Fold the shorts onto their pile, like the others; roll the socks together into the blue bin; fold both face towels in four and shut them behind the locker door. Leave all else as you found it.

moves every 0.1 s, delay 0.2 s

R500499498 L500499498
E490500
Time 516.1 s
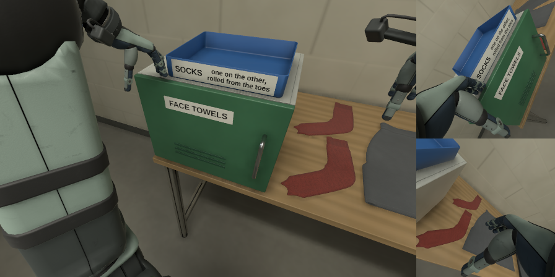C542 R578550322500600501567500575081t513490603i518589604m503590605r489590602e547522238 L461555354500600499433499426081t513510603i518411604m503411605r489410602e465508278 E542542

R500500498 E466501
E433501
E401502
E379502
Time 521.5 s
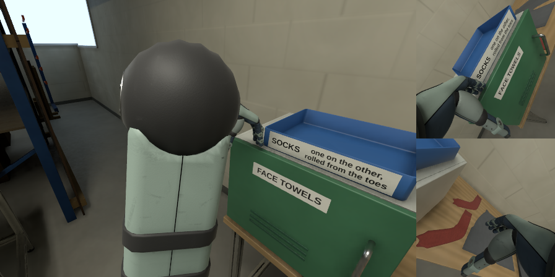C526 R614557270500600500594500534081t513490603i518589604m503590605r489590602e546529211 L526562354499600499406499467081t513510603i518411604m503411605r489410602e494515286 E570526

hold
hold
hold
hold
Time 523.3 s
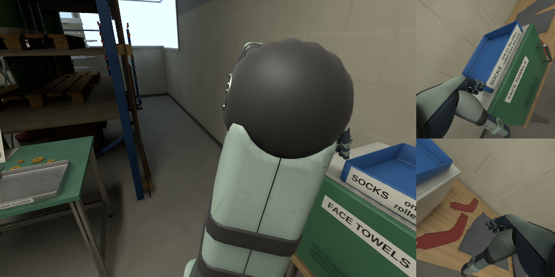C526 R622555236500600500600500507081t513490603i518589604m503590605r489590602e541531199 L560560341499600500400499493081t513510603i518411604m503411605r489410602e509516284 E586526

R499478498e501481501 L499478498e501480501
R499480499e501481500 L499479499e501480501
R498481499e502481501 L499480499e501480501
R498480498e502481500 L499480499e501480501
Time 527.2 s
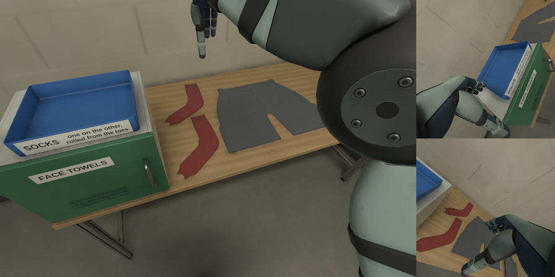C549 R493547354500600500500500600081t513490603i518589604m503590605r489590602e525519270 L384552299500600499499499400081t513510603i518411604m503411605r489410602e438505246 E500549

B503489503
B505484504
B507478505
B508473506
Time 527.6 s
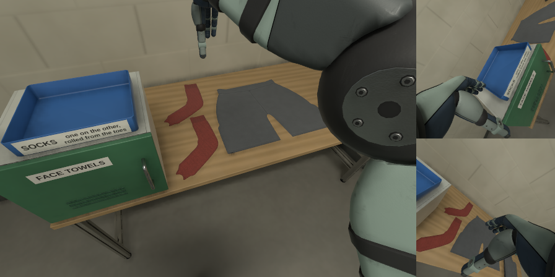C549 R493547354500600500500500600081t513490603i518589604m503590605r489590602e526519270 L385553299501600499499499400081t513510603i518411604m503411605r489410602e438505246 E500549

B510469507
B511465508
B513460509
B514456510
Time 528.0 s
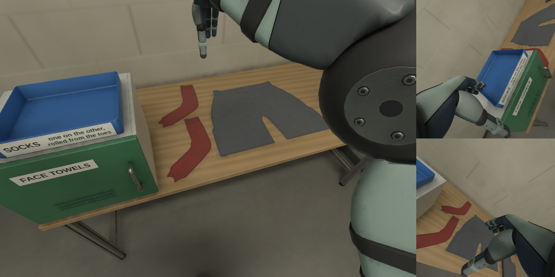C549 R493547354500600500500500600081t513490603i518589604m503590605r489590602e524519270 L385552299500600499499499400081t513510603i518411604m503411605r489410602e436505245 E500549

B515452511
B516449512
B517445513
B519442513
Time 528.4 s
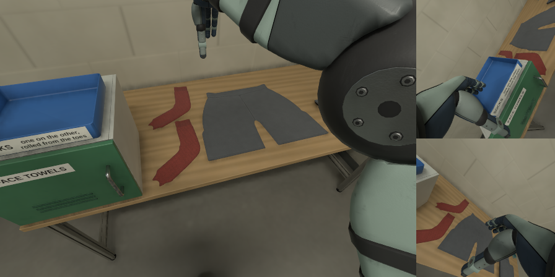C549 R493547354500600500500500600081t513490603i518589604m503590605r489590602e524519269 L385553299501600499499499400081t513510603i518411604m503411605r489410602e436505245 E500549

B520439514
B520437515
B520435515
B521433515
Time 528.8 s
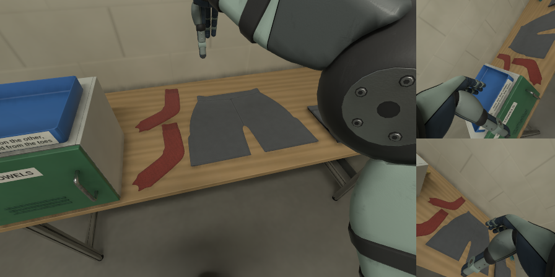C549 R493547354500600500500500600081t513490603i518589604m503590605r489590602e523519269 L385552299500600499499499400081t513510603i518411604m503411605r489410602e435505245 E500549

B522431516
B523430516
B523429516
B523430516
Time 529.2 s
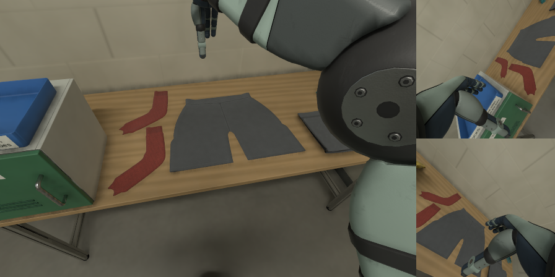C549 R493547354500600500500500600081t513490603i518589604m503590605r489590602e522519269 L384552299500600499499499400081t513510603i518411604m503411605r489410602e434505245 E500549

B523430516
B523430516
B522430516
B522431516
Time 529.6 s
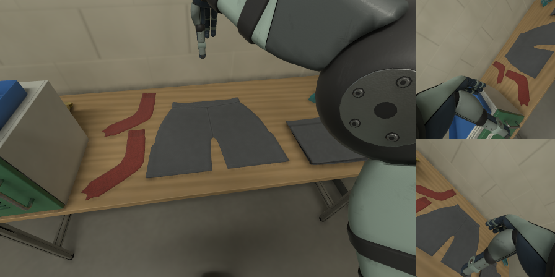C549 R493547354500600500500500600081t513490603i518589604m503590605r489590602e522519269 L384552299500600499499499400081t513510603i518411604m503411605r489410602e434505245 E500549

B521433516
B521435515
B520437514
B519440514
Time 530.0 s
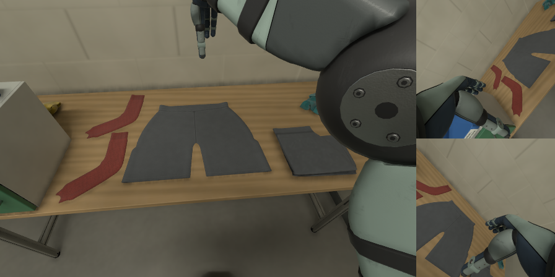C549 R493547354500600500500500600081t513490603i518589604m503590605r489590602e522519269 L384552299500600499499499400081t513510603i518411604m503411605r489410602e434505245 E500549

B518443513
B518446512
B517449512
B515452511
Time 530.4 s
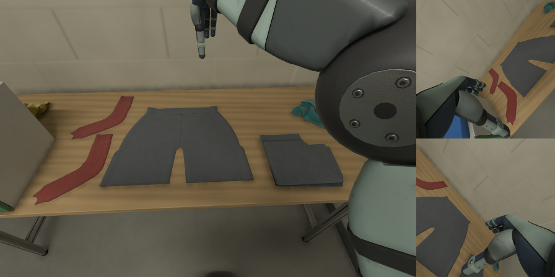C549 R493547354500600500500500600081t513490603i518589604m503590605r489590602e522519269 L384552299500600499499499400081t513510603i518411604m503411605r489410602e434505245 E500549

B513456510
B512461509
B511466508
B510470507
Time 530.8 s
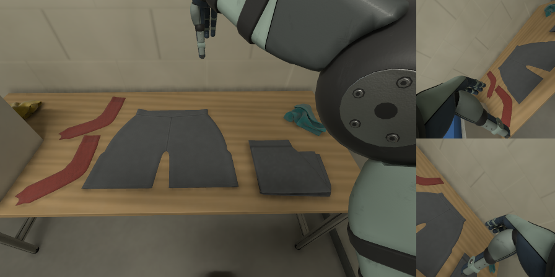C549 R493547354500600500500500600081t513490603i518589604m503590605r489590602e523519269 L384552299500600499499499400081t513510603i518411604m503411605r489410602e435505245 E500549

B508474506
B506479505
B505484504
B504489503
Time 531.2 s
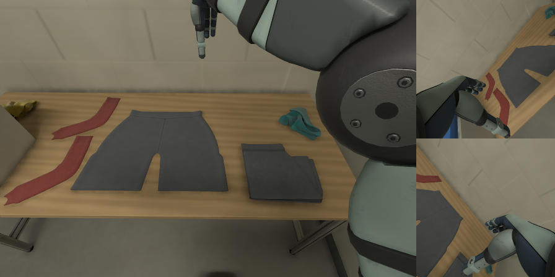C549 R493547354500600500500500600081t513490603i518589604m503590605r489590602e524519269 L384552299500600499500499400081t513510603i518411604m503411605r489410602e436505245 E500549

B502494501
hold
hold
hold
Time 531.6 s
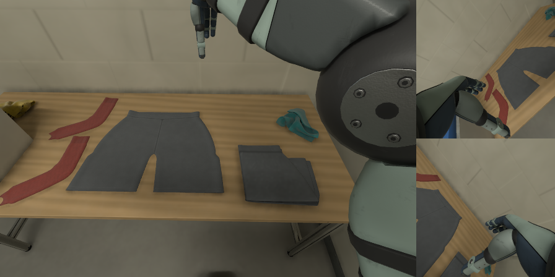C549 R493547354500600500500500600081t513490603i518589604m503590605r489590602e524519270 L384552299500600499500499400081t513510603i518411604m503411605r489410602e437505245 E500549

hold
hold
hold
E500508
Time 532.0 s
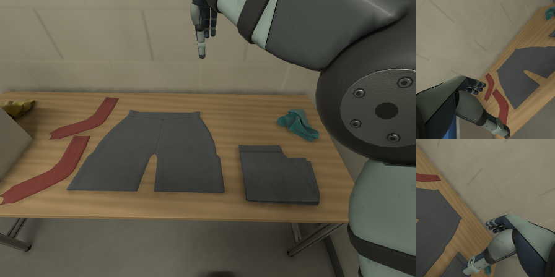C549 R493547354500600500500500600081t513490603i518589604m503590605r489590602e526519270 L384553299501600499499499400081t513510603i518411604m503411605r489410602e438505246 E500549

E500531
E500558
E500575
E500569
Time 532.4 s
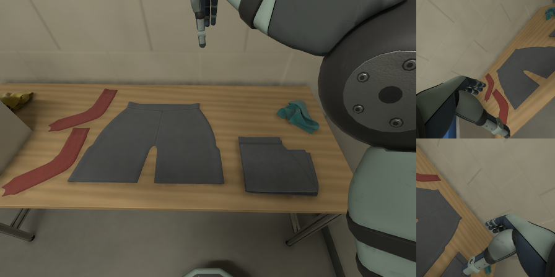C555 R493545355500600500500500600081t513490603i518589604m503590605r489590602e525517271 L384550300500600499500499400081t513510603i518411604m503411605r489410602e437502247 E500555

E500545
hold
hold
hold
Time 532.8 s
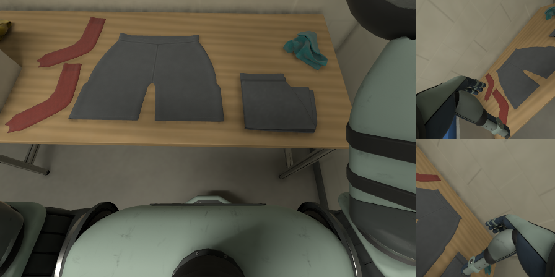C568 R493540358500600500500500600081t513490603i518589604m503590605r489590602e525512275 L384545303500600499500499400081t513510603i518411604m503411605r489410602e438498250 E500568

hold
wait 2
R504502499500499500500 L505502500500503500500r500501500
R507505501t500501500i500499500m500498500r500499500 L510504501500506500500t500499500i500501500m500501500r500502500
R511509504501498499500t500505501i500497501 L516507503500509500500t500494502i500503501m500502500
